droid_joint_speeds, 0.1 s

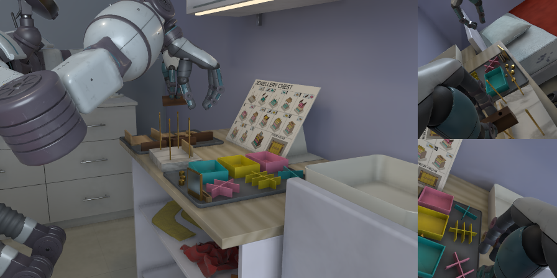R joints 111 60 -51 129 -114 97 -122, 652 -234 257, 0 0 -100, 100 0 0, 18, tips 21 39 153, 34 77 154, 9 77 154. L joints 129 67 -79 121 112 -62 -20, 608 174 233, 2 -7 -100, -30 95 -7, 8, tips 21 -45 153, 33 -73 154, 9 -74 154. Torso joints 289. Base. Camera 529 -1208 388, 15 96 -23, 99 -15 0

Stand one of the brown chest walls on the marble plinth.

[0.00, 0.00, 0.00, 0.00, 0.00, 0.00, 0.00, 0.85, 0.000, 0.000, 0.000, 0.000, 0.000, 0.000, 0.000, 0.000, 0.000, -0.08, -0.04, 0.04, 0.13, 0.06, 0.05, -0.08, 1.00, 0.000, 0.000, 0.000, 0.000, 0.000, 0.000, 0.000, 0.000, 0.000, -0.001, 0.000, 0.000, 0.00]
